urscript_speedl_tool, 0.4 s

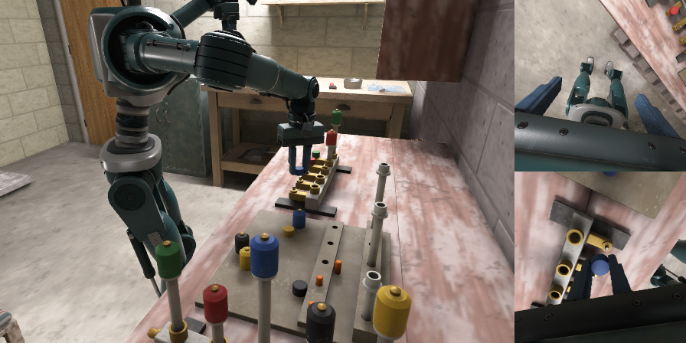R 109 357 828, 0 100 0, -96 0 -27, 25. L -89 69 1168, 0 100 0, 25 0 -97, 110. Base. Camera 458, 0 40 92, 100 0 0

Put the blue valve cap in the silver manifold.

speedl(in_tool([-0.183, -0.120, -0.003, 0.01, 0.00, -0.04]), a=5) # right
rq_move(255) # right
speedl(in_tool([0.000, 0.000, 0.000, 0.00, 0.00, 0.00]), a=5) # left
rq_move(0) # left
set_base([0.000, 0.000, 0.000])
